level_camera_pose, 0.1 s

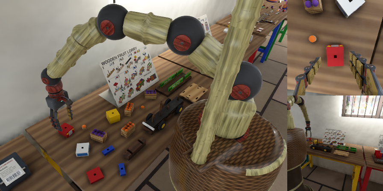R -377 785 757, 1 100 0, -48 0 -88, 74. Base. Camera 871, 3 62 79, 100 -4 0
R406696439501600500452500412074 B500500500

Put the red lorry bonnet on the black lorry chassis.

R406698439500600500452500412074
